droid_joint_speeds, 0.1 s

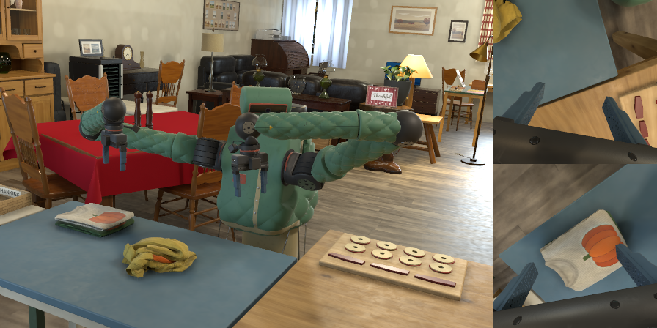R joints 111 73 -84 125 111 -107 76, 555 -379 216, 0 0 -100, 35 94 0, 110. L joints 138 49 -116 121 116 -91 117, 605 216 236, 4 13 -99, -79 61 4, 82. Torso joints 440. Base. Camera 2073 885 746, -88 -41 -25, -44 90 6

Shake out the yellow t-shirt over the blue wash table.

[0.00, 0.00, 0.00, 0.01, 0.00, 0.00, 0.00, 0.00, -0.21, -0.21, 0.09, -0.10, -0.02, 0.18, -0.46, 0.28, 0.004, 0.000, 0.000, 0.00]
